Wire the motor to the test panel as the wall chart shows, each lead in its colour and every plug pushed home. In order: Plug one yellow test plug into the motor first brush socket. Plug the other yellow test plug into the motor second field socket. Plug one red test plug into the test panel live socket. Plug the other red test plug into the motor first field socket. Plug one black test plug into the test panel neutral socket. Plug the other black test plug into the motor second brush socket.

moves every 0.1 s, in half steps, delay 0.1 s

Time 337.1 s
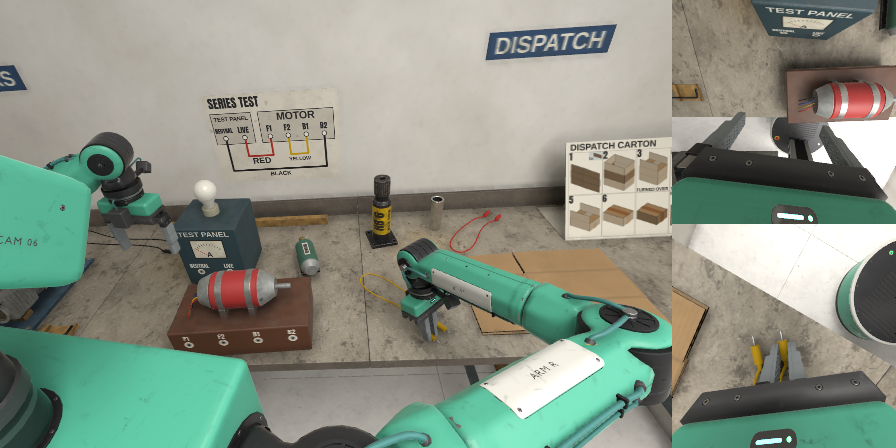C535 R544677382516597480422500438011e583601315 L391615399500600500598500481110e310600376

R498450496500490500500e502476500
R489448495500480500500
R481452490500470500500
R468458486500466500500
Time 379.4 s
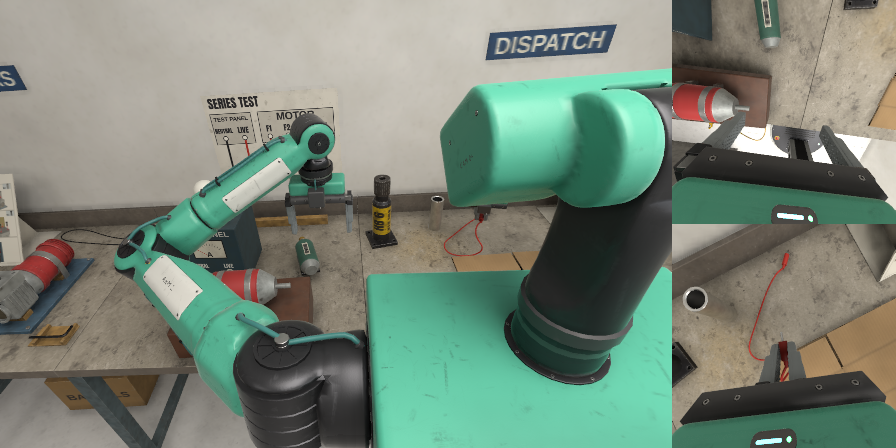C535 R592647455518591537595493471011e659588382 L484615407500600500600500497110e408600372

R450484448500486500500
R458488454498488500500
R467492465498490498500
R479494477498494498500
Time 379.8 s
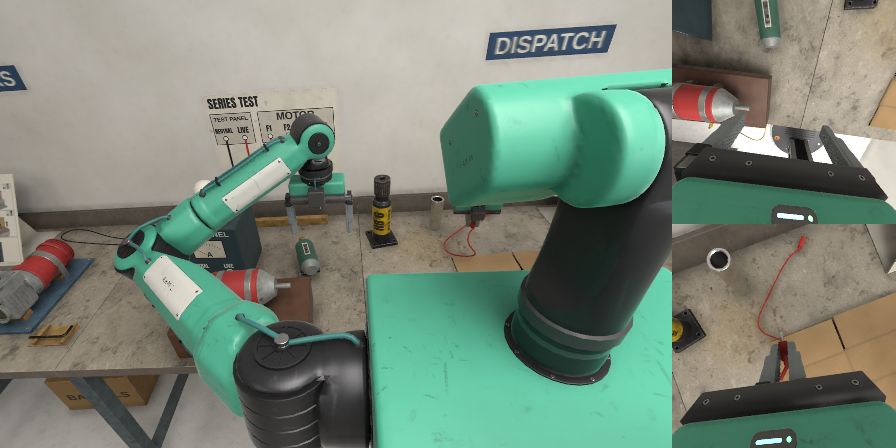C535 R583644445516591538598492480011e658587383 L484615407500600500600500497110e408600372

R489496488500496500500
R496498494
hold
hold
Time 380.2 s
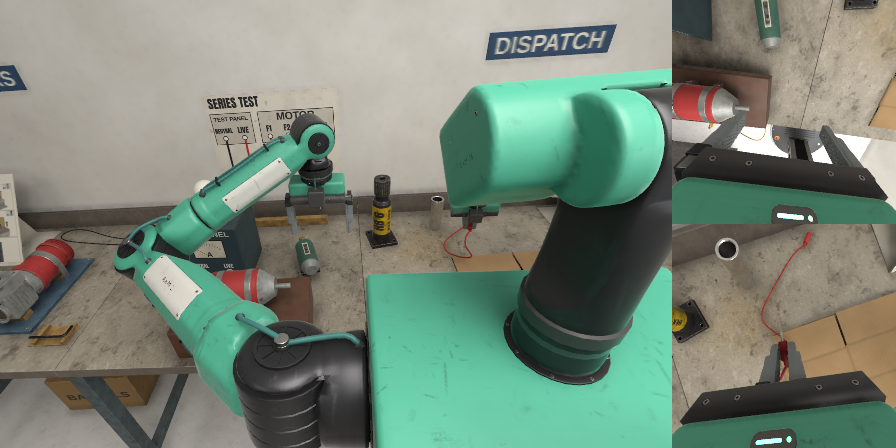C535 R581644444515591538598492481011e657587383 L484615407500600500600500497110e408600373

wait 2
B500502500
B498508498
B496517496
B494526495
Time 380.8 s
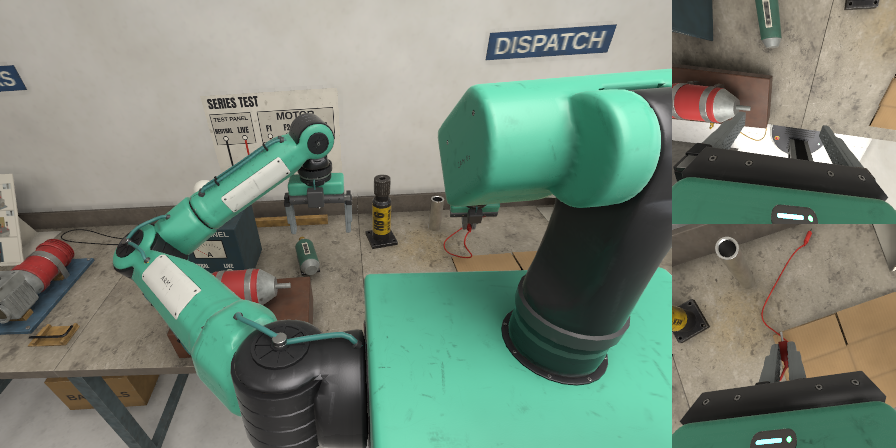C535 R580645443515591538598492481011e655587382 L482615407500600500600500496110e405600373

B492534493
B491542491
B489550490
B488556489
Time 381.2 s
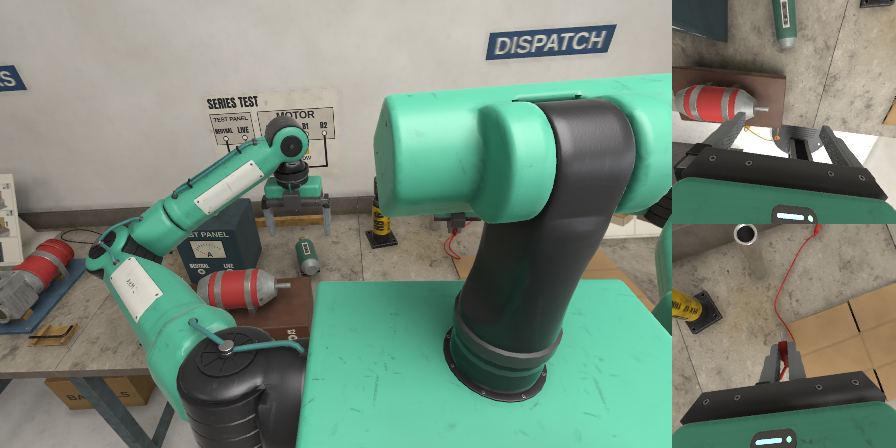C535 R566644439516591538597492479011e639587376 L467615405500600500600500494110e390600373

B487560488
B486563487
B485567486
B485569486
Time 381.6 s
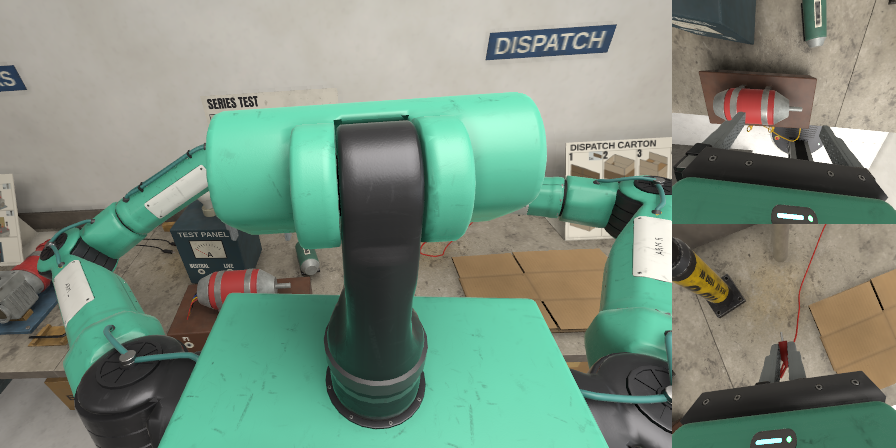C535 R545644433518591537596492475011e616587367 L445615403500600500599500490110e366600374

B485570486
B485569486
B486567487
B487563488
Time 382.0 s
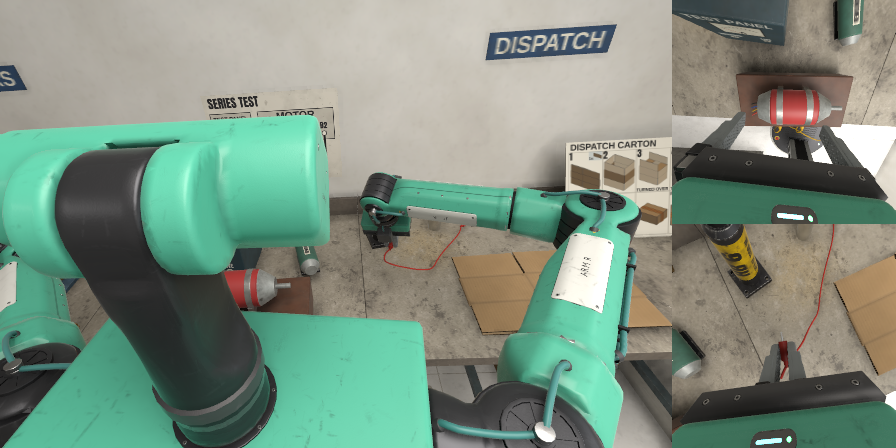C535 R520644428519591537595491471011e589587359 L419615402500600500599500486110e340600376

B488558488
B489552489
B489547490
B491540492
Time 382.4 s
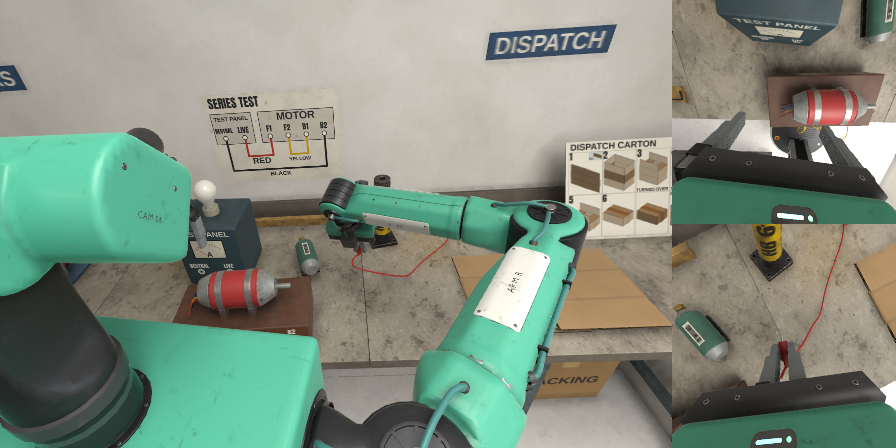C535 R502644425521591536594491468011e569587353 L401615402500600500598500483110e321600378

B493532494
B495523496
B497515497
hold
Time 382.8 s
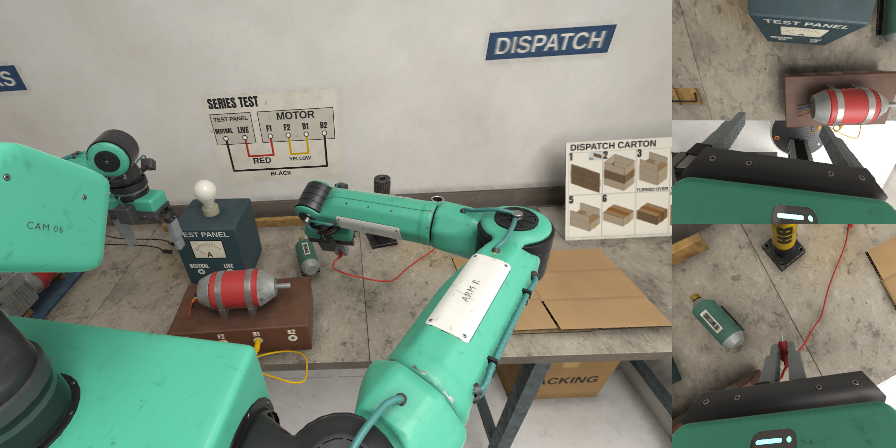C535 R493644423521591536594491466011e559587351 L391615402500600500598500481110e311600380

hold
hold
hold
hold
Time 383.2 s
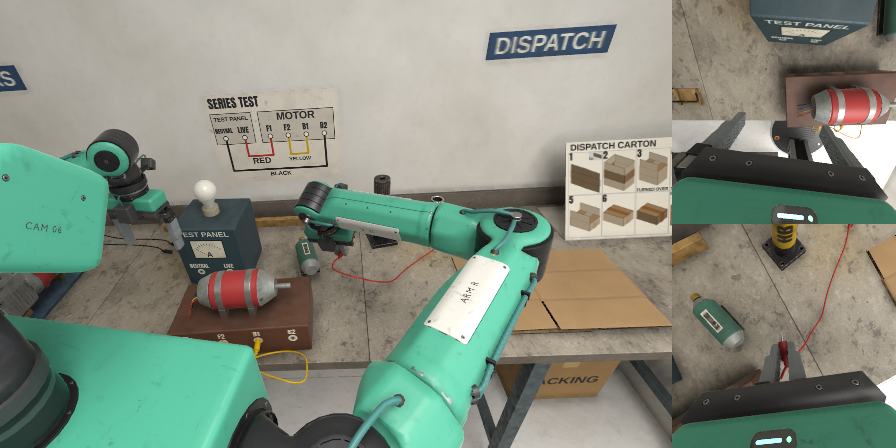C535 R494644423521591536594492466011e559587351 L392615402500600500598500481110e311600380

R500498498 L488498497502504498492e485490490
L473498497502510498483e463474474
L455500495504518496500e445466456
R498496496 L443500497505522493492e431468442
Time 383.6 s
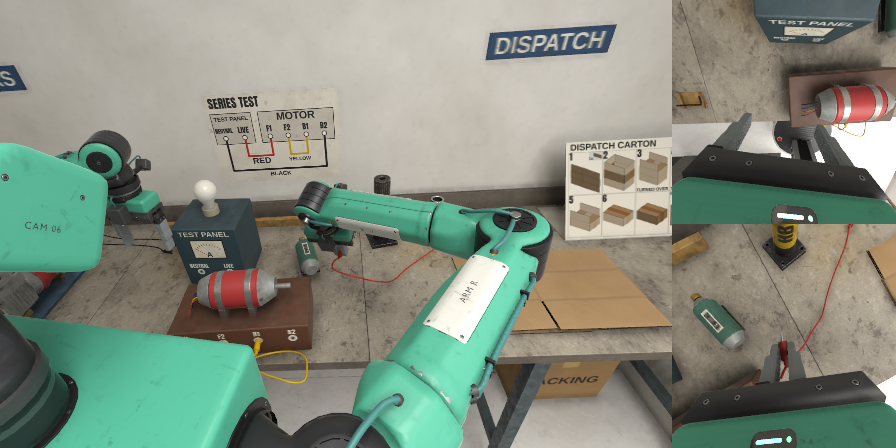C535 R494644423521591536594492466011e559586351 L386615402502600501597498474093e303595374

R490498497 L431504498507526493500
R478496499500498498500 L426506501507530491491
R462494500500494498500 L428508502507532491500
R448492500500494498500 L432510504507532491492
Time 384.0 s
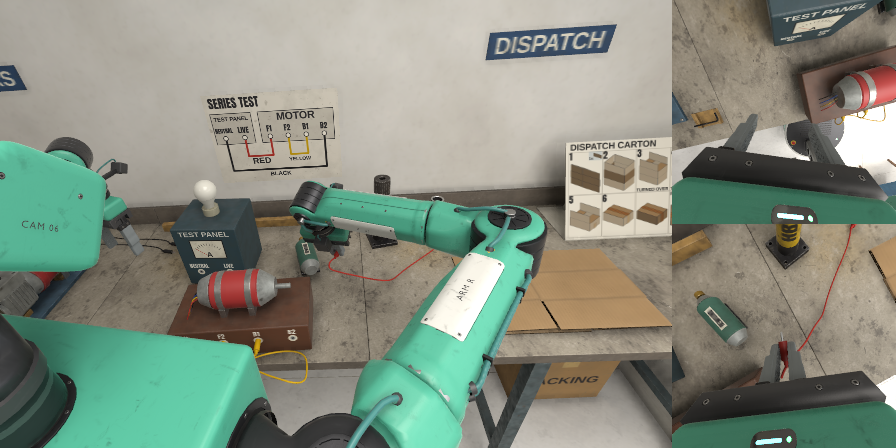C535 R489644423521591536594491468011e556586354 L371617402509599505589495454076e289594358

R437490499500494496500 L438510505507532491500
R431490498500492496500 L442512507507532491491
R428490500500490496500 L447516508507532493500
R430492500500490496500 L453516510507532493492
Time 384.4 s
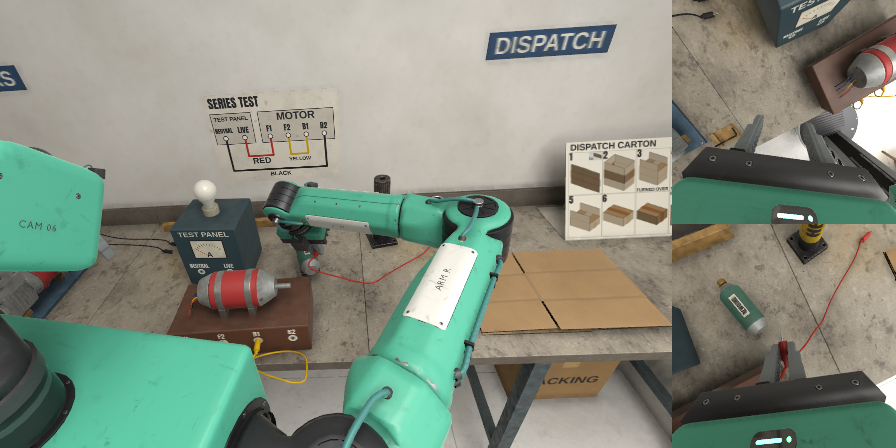C535 R475642423522590537596488474011e546585361 L358620403517598507575492434059e281594344

R428494500498490496500 L459516513507532491500
R428496500498492496500 L465518514507532491492
R428496500500492496500 L470522516509532491500
R428496500500492496500 L472526517509532491491
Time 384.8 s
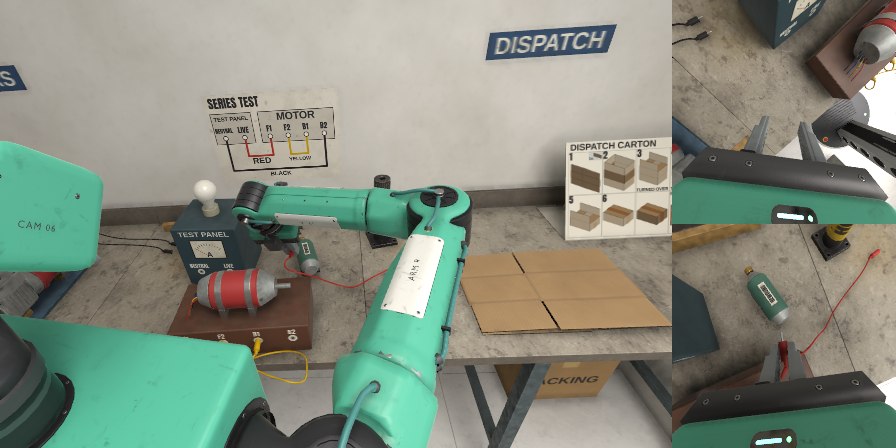C535 R459641423522590537597484480011e532584368 L350624407525596508556492418043e277594334

R428496500500492496500 L474528517507532493500
R426498501500492496500 L476532517507532493500
R422500501499494494500 L480538520507532491500
R418500502499494492500 L482540522507532491500
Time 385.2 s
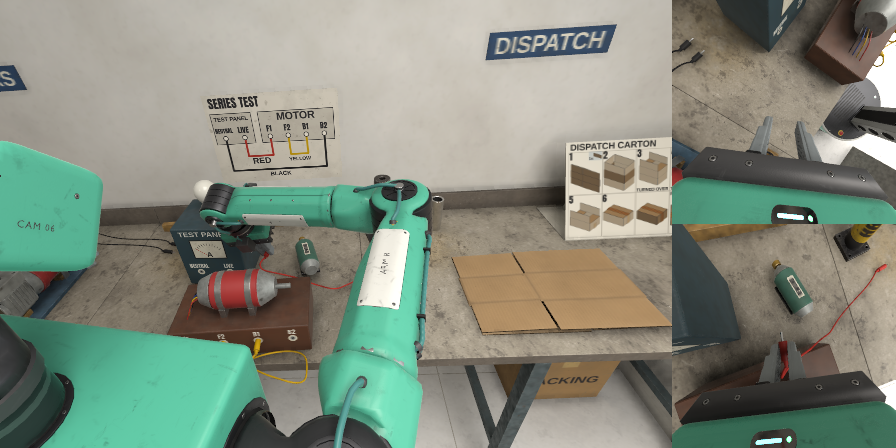C535 R442641424524590537597480485011e517583373 L344632411533594506534494406034e275594331

R414500502501494492500 L487544524507532491500
R413500500501494492500 L491546525509532491500
R418502502499496492500 L497544523507528493500
R426504503499496492500 L498536520507524495500
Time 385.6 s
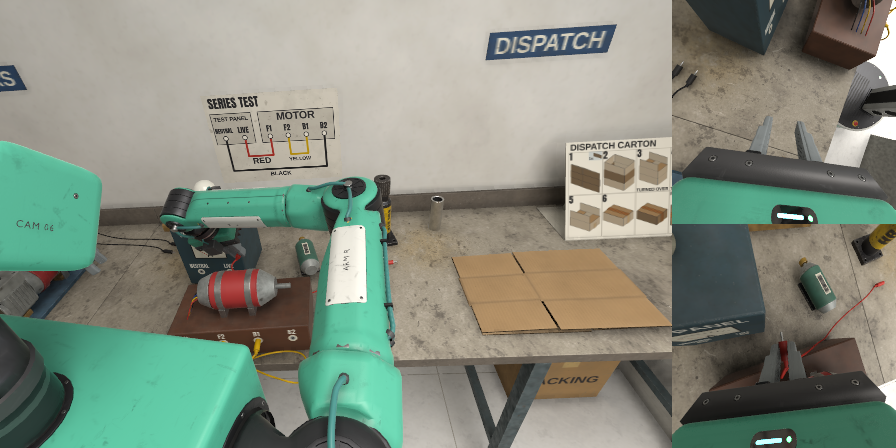C535 R424642424529588538596474489011e497583376 L342642417540592502512497401034e276596333

R436506503499494492500 L500528516505518495500
R448508504501494494500 L503520510504512496500
R462516506502496496500 L504508504502506498500
R475526507500498496500
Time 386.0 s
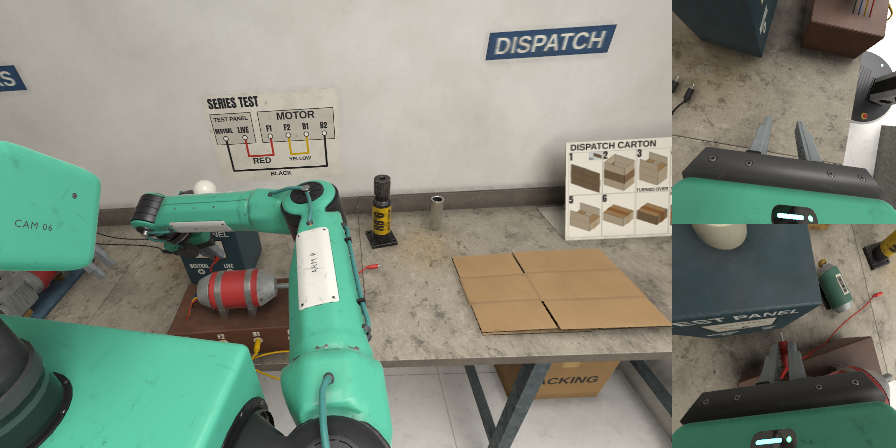C535 R412645425532587539595469492011e483584375 L342647419542591500501500400034e277598336

R485542506500498498500
R491552505
R494550503
R498534502
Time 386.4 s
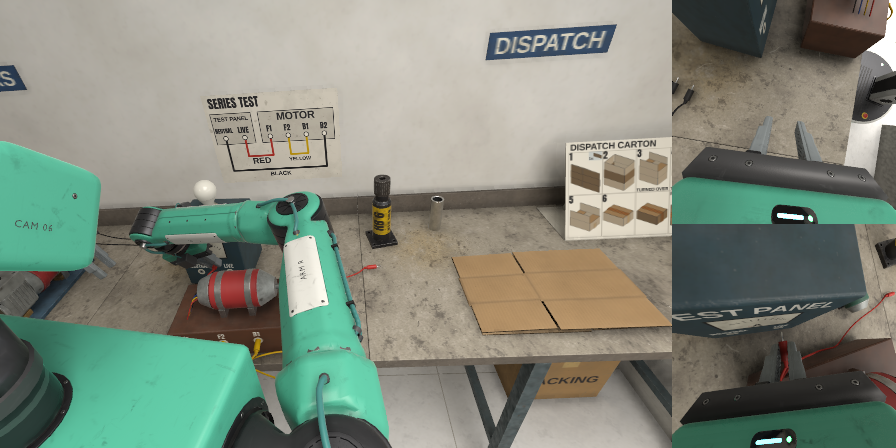C535 R409655427532586539594468493011e478590375 L342647420542591500501500400034e277598336

R500516500e494522501
R502504498 Le500498504
hold
hold
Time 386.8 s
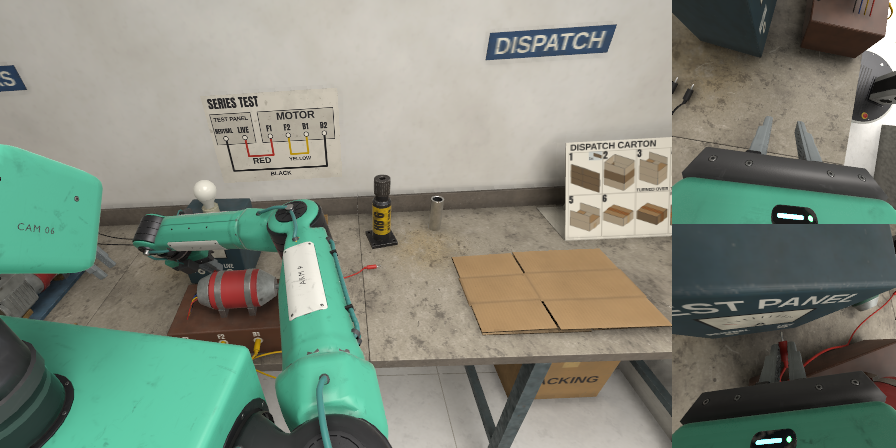C535 R409657427532586539594468493011e478592375 L342647420542591500502500400034e277597336

hold
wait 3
R504498498 L502496498
L504494496
R504498498
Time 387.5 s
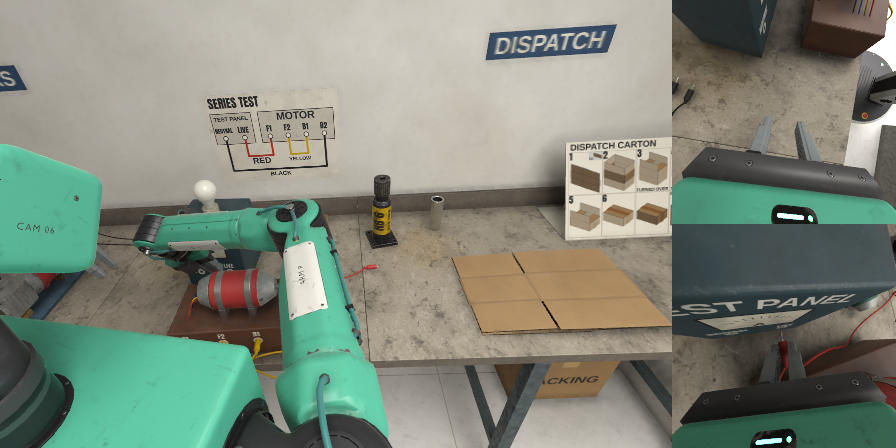C535 R409657427532586539594468493011e478592375 L342647419542591500502500400034e277597336

hold
hold
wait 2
R502500498
R504504498
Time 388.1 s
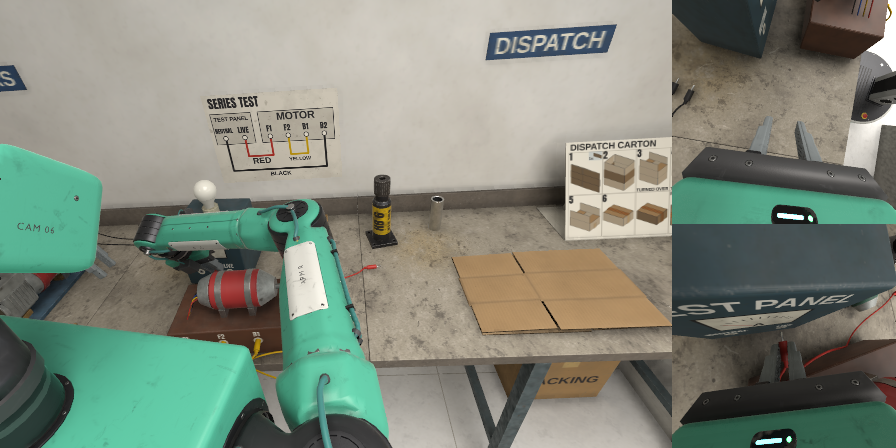C535 R409657427532586539594468493011e478592375 L342646419542591500502500400034e277597335

R504508500
R506510501
R506514501
R508516499
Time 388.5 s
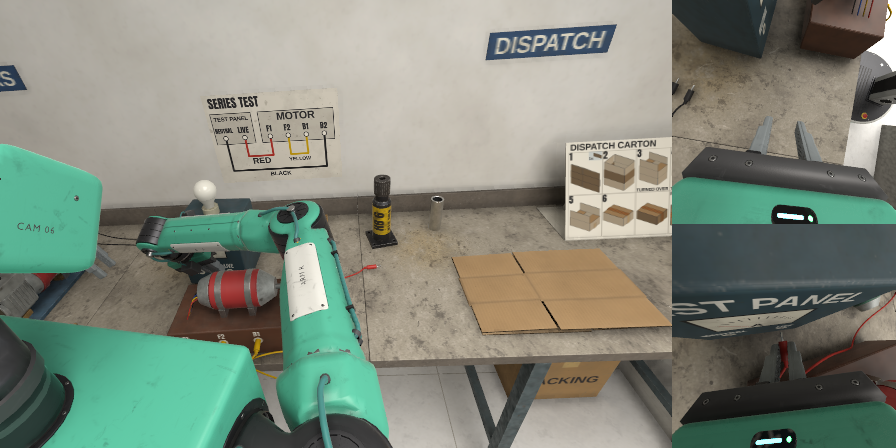C535 R410660428532586539594468493011e478593375 L342646419542591500502500400034e277597335

R508518499
R506518499
R506516499
R506514499
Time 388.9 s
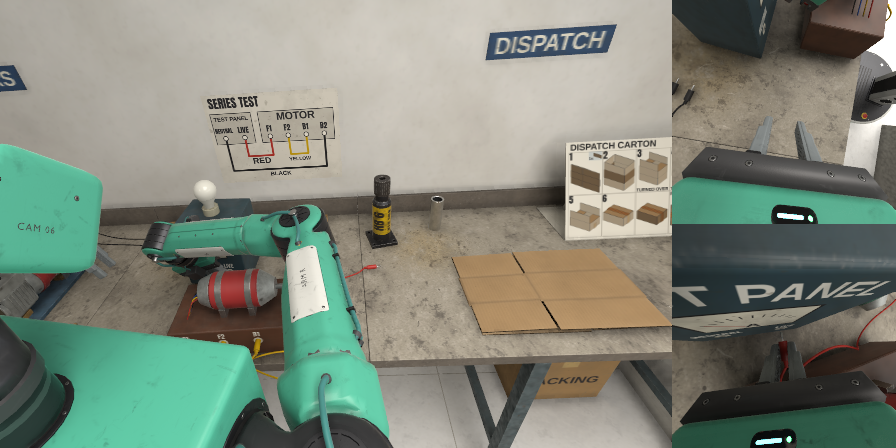C535 R411664428532586539594468493011e479596375 L342646419542591500502500400034e277597335

R508514499500502500500
R508512499
R506508499500500500500
R504504498
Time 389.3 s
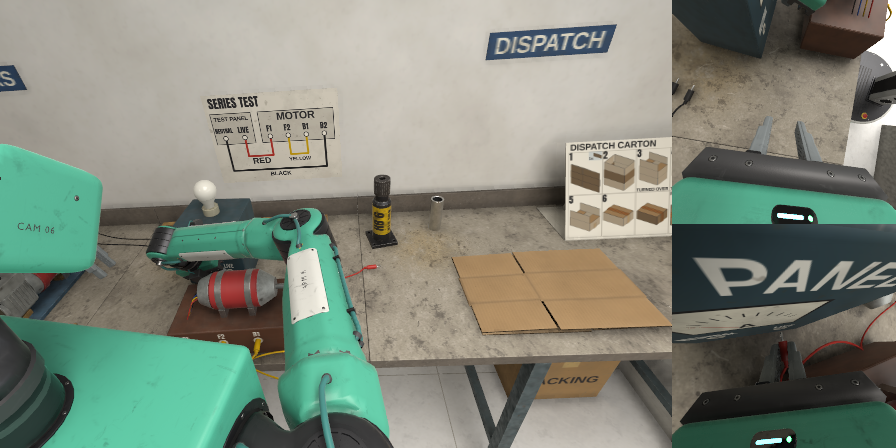C535 R412667428533586538594468493011e479597375 L342646419542591500502500400034e277597335

R502502498
hold
R502498498
hold
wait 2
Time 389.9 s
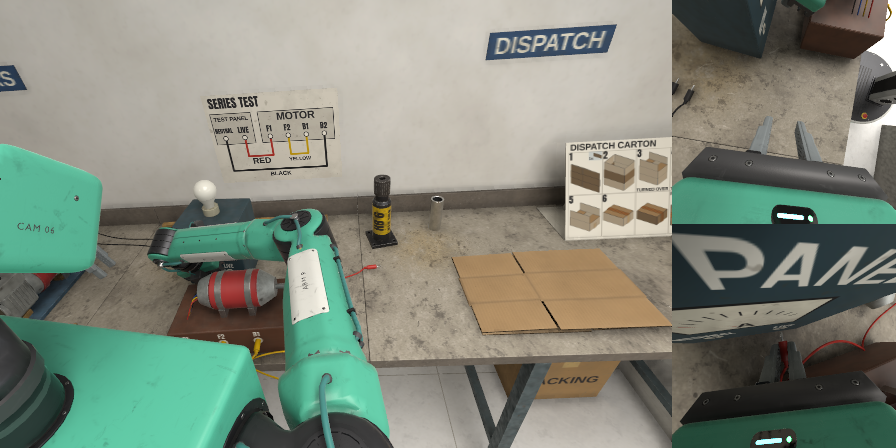C535 R412668428533586538594468493011e479597375 L342646419542591500502500400034e277597335

R500498500
R500498502
R500498504
R502498504
R502498504
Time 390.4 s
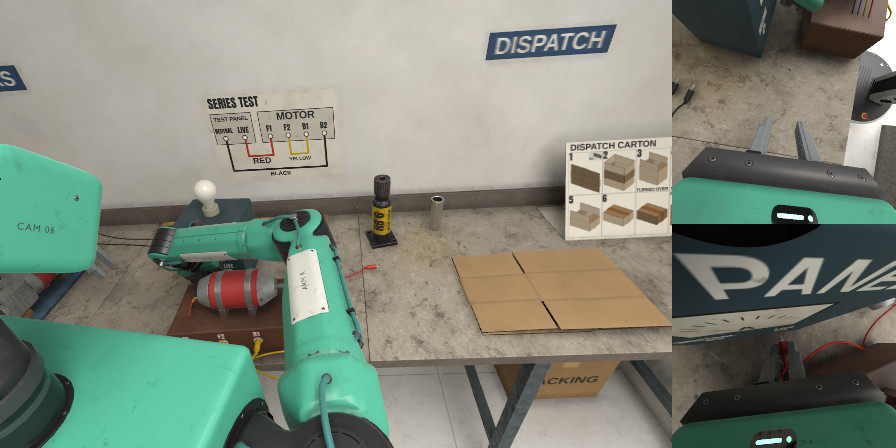C535 R412668429533586538594468493011e479598375 L342646419542591500502500400034e277597335

R502498504
R502498504
R502496504
hold
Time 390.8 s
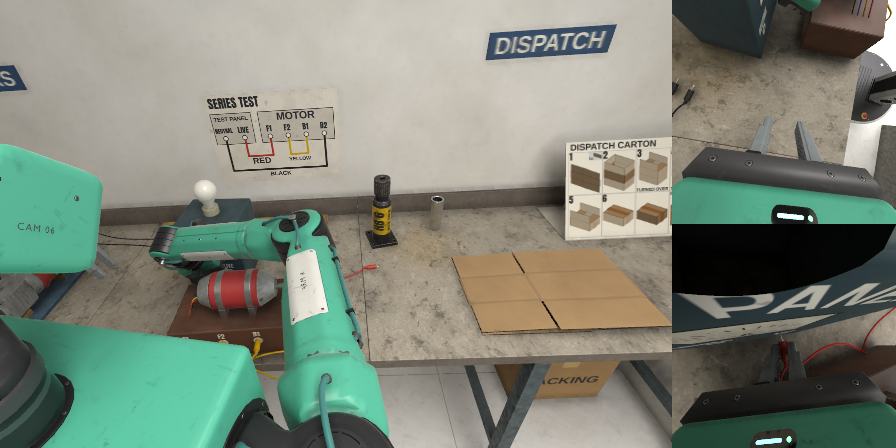C535 R412668430533587538594468493011e478598375 L342646419542591500502500400034e277597335

hold
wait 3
R502498504
R503496508
R503496508
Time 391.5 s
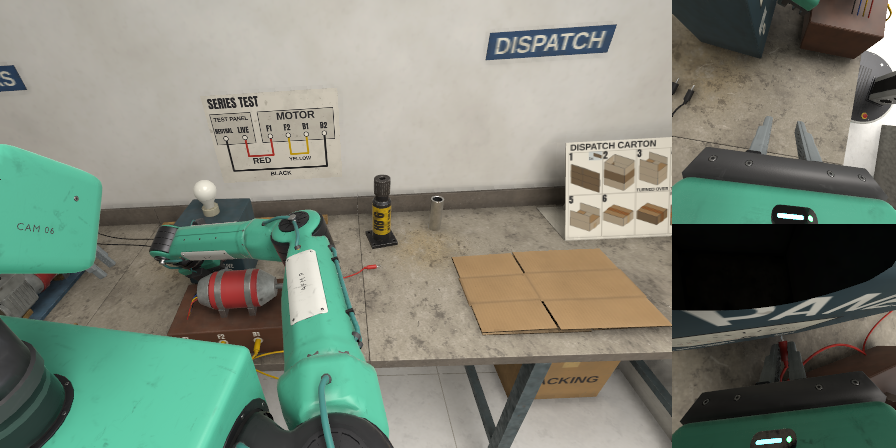C535 R412668431533587538594468493011e478598375 L342646419542591500502500400034e277597335

R503496508
R503498510
R503498512
R504496514
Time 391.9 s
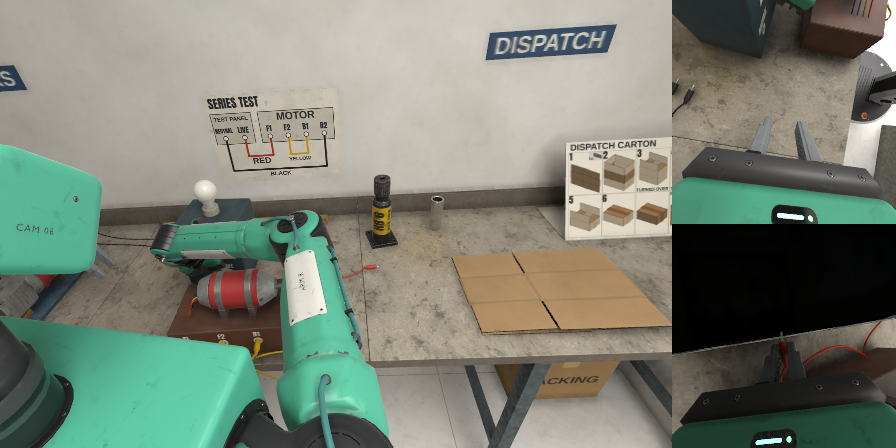C535 R413668432533587537594467493011e477598375 L342646419542591500502500400034e277597335

R504496514
R503496510
hold
hold
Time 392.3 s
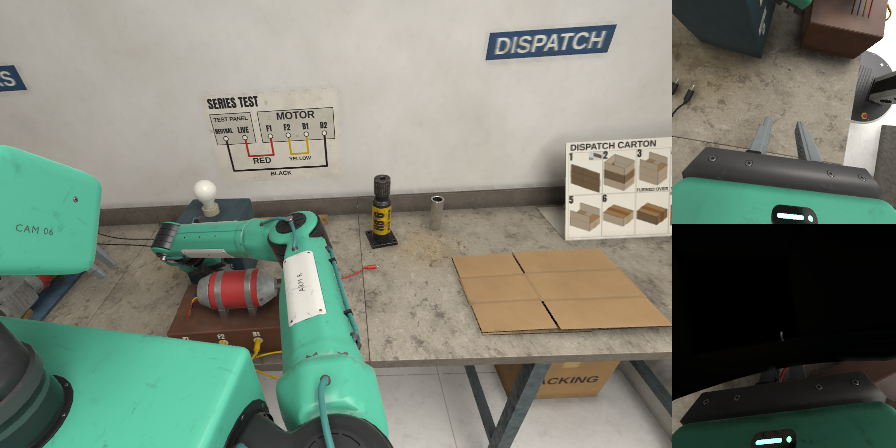C535 R413668433533587537594467493011e477598375 L342646419542591500502500400034e277597336

hold
hold
R503496510
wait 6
R503496508
R502496504
R502496500
R502496496
hold
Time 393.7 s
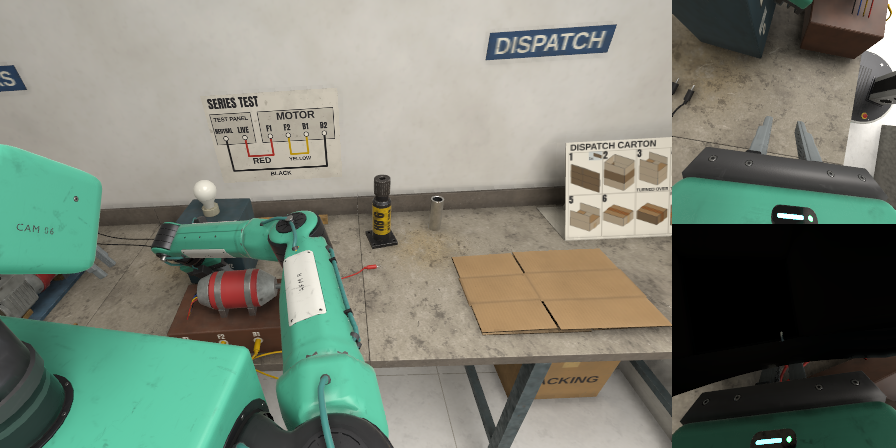C535 R413668433533587538594467493011e478598375 L342646419542591500502500400034e277597336

R502496496
hold
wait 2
R502496496500500500519
hold
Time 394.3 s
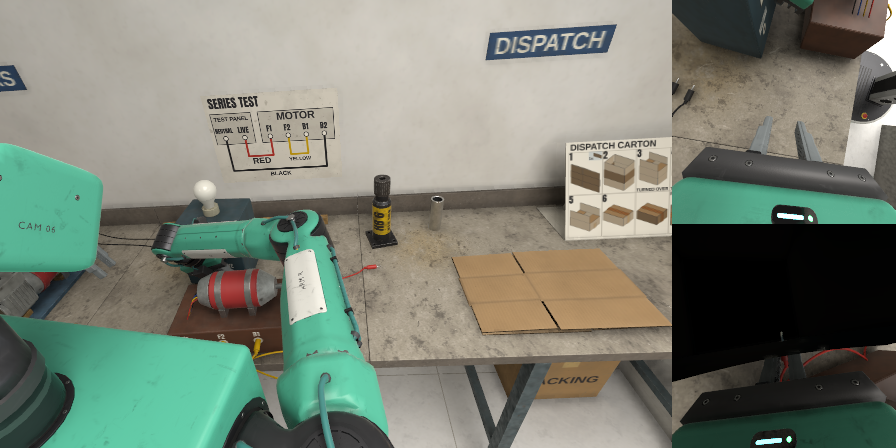C535 R413668433532586538594468493019e478598375 L342646419542591500502500400034e277597335

hold
hold
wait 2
R497488492
R491476489
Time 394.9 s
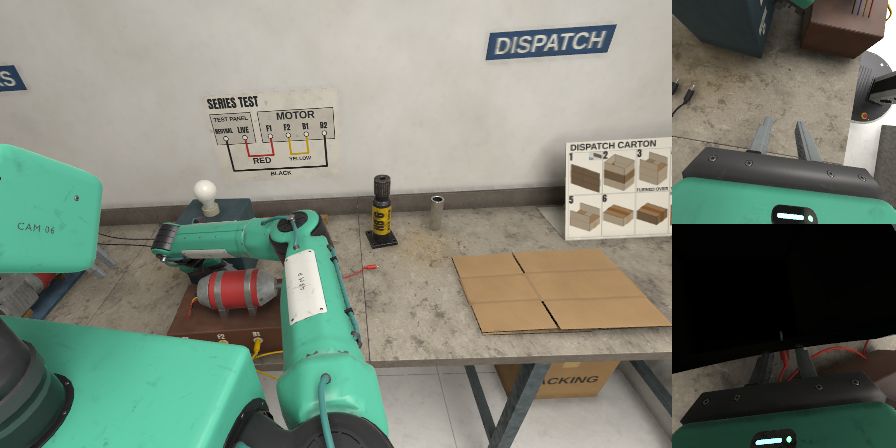C535 R413668433533586538594468493030e478597375 L342646419542591500502500400034e277597335

R486462485
R486450484
R490434479
R493422475
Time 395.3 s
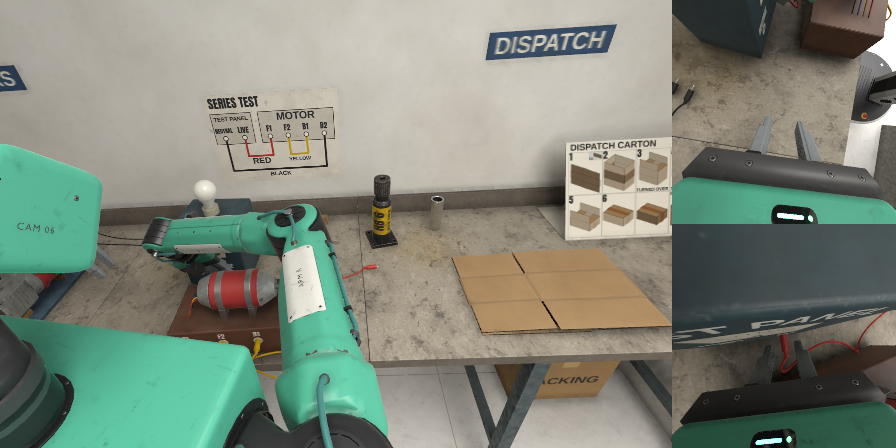C535 R410659430532586538594468493030e477591375 L342646419542591500502500400034e277597335

R501424476
R508434479500502500500
R518454484498508504500e520486502
R529472489499514508500
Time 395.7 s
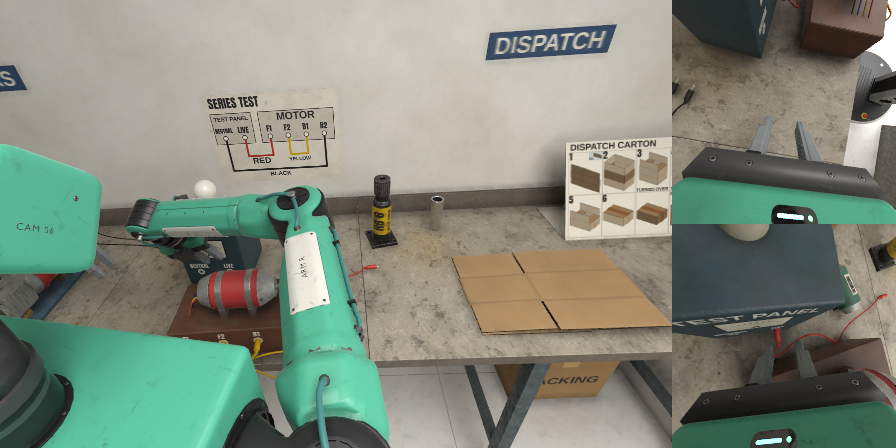C535 R410644425532587538594468492030e481584375 L342646419542591500502500400034e277597335

R549482490499516508500
R563484489499516508500
R575484487499518510500
R583486488499518510500
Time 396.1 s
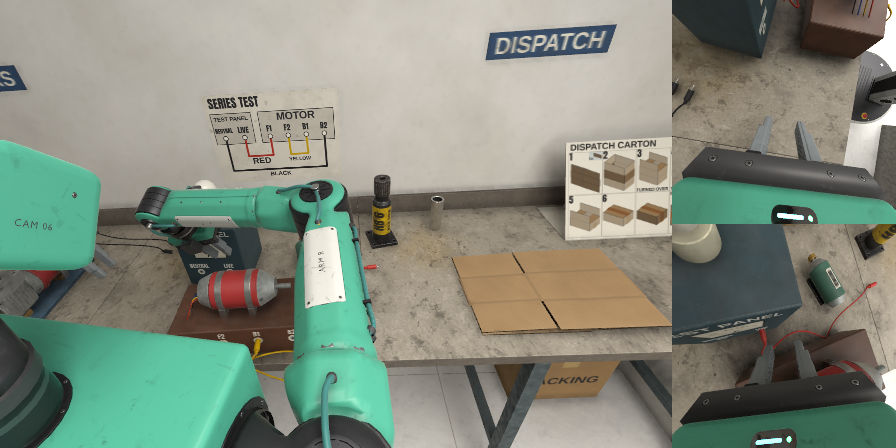C535 R421640424531589534595474481030e495583376 L342646419542591500501500400034e277597335

R589488490499518510500
R594490491499518510500
R592492493499518508500
R592494495499518508500 L500498498
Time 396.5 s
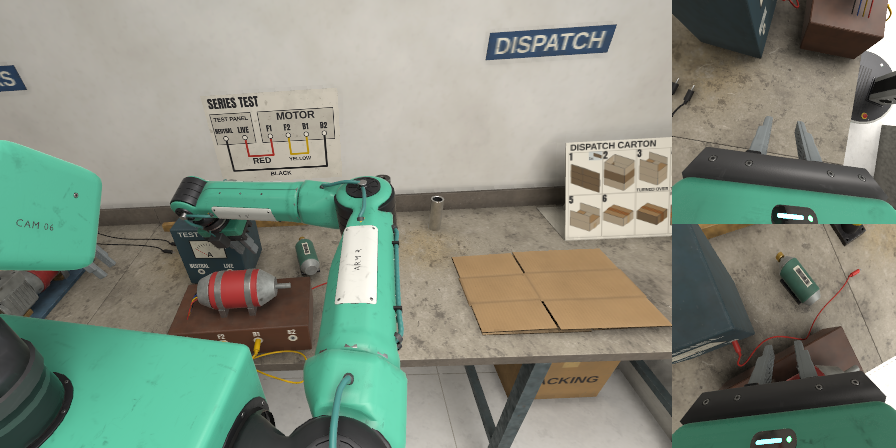C535 R440638423528591529593482469030e514582373 L342646419542591500502500400034e277597335

R586494496499518508500
R580496499499520508500e566514478
R577500501501524508500
R577502503501528508500
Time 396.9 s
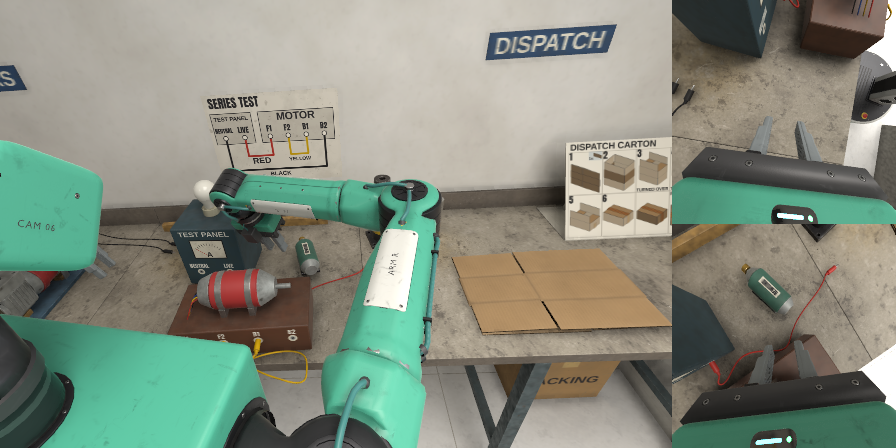C535 R458638423526593525589487456030e530584369 L342647419542591500502500400034e277598335

R579502505501530508500
R581504507501530508500
R582508511503528506500
R580510513503528506500 L502498498
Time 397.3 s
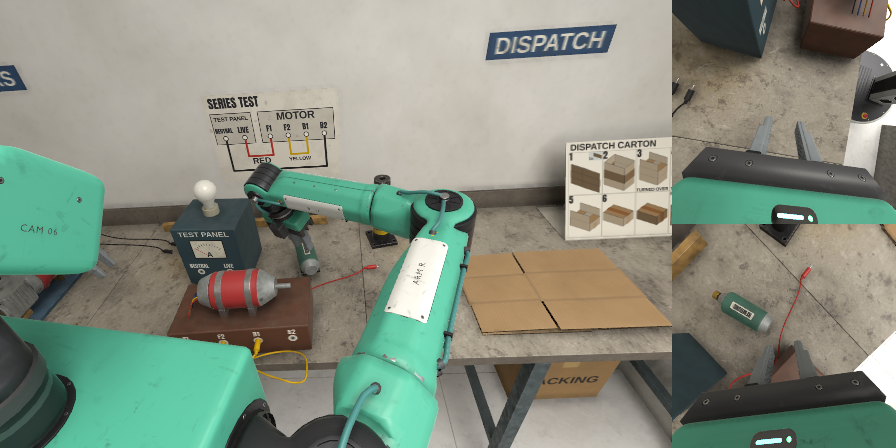C535 R475639425525595520578493437030e541586364 L342646419542591500502500400034e277598335

R578512515501528506500
R577512517501528508500
R573514520503528508500
R567514522503528506500
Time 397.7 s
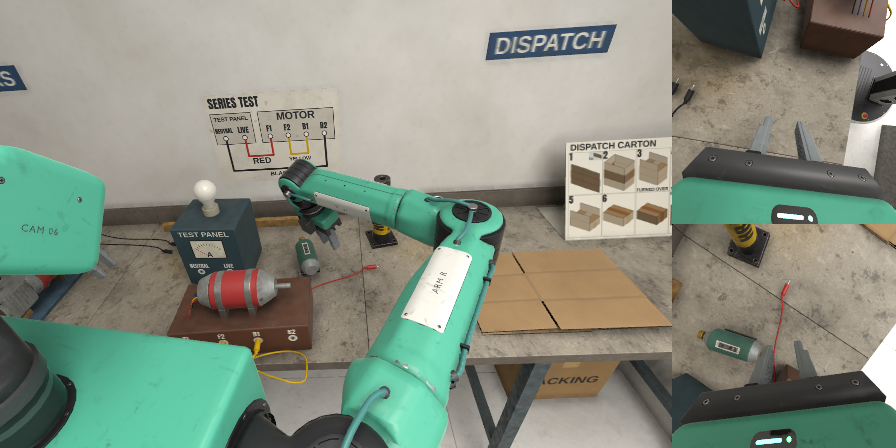C535 R491642430524596516563497422030e549589359 L342646419542591500502500400034e277598335

R561516525503528506500
R556520528503528506500
R550528528500530504500
R546538531500532502500
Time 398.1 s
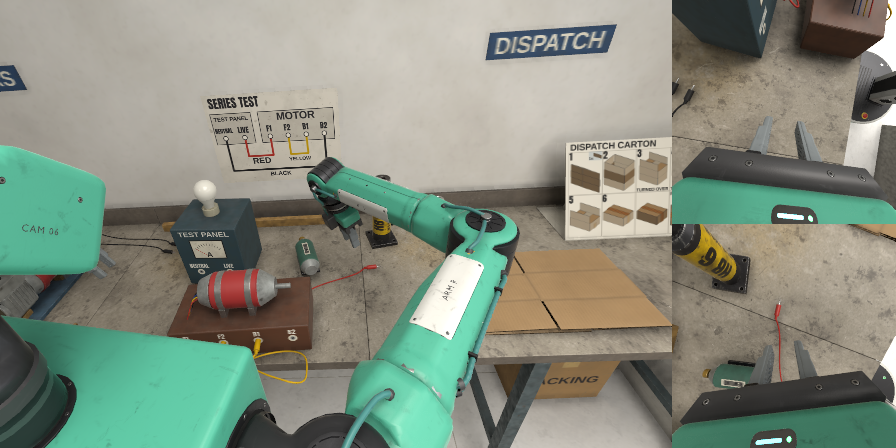C535 R503646436523597512545500411030e551592358 L342646419542591500502500400034e277598335

R540542530500530500500
R531540527502524498500
R522532520502518500500
R516524512502512500500
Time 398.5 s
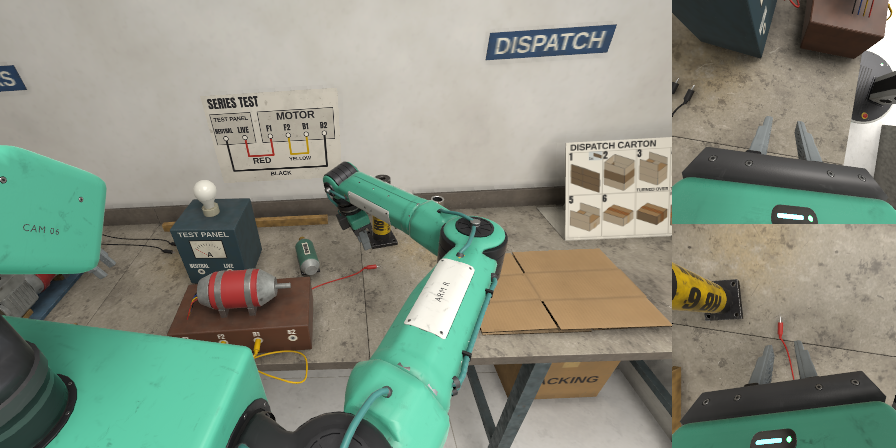C535 R511655443525597506526500403030e547597360 L342647419542591500502500400034e277598335

R511510507502508500500
hold
hold
hold
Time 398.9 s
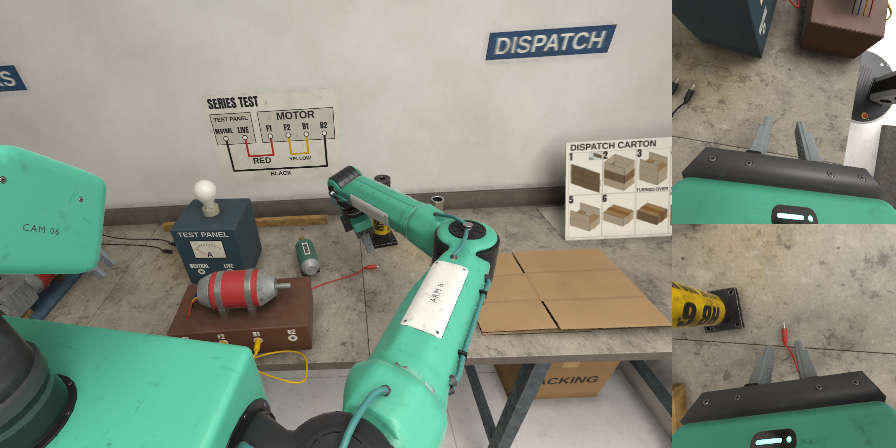C535 R512657444525597506521501402030e546598361 L342646419542591500502500400034e277598335

hold
R504506498
R504514500500504500500
R506524499500506500500
R506532501500508500500
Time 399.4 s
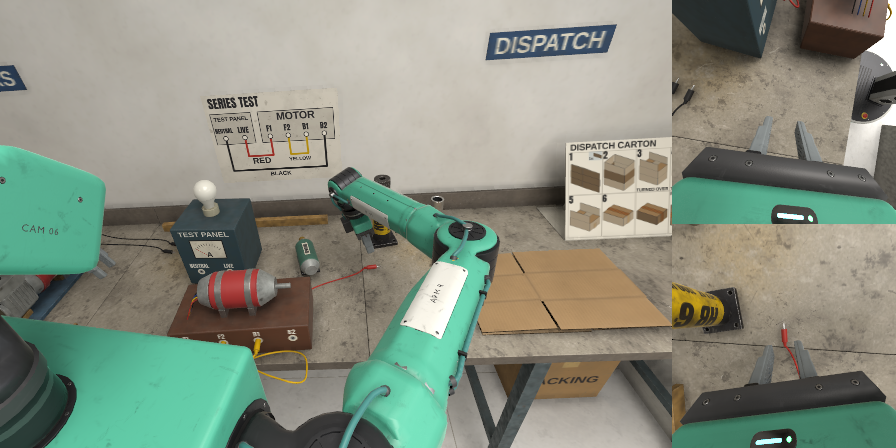C535 R513660445525597505520500402030e546599361 L342646419542591500502500400034e277598335

R508538501500510500500
R508542501500512500500
R506544499500510500500
R504546500500510500500
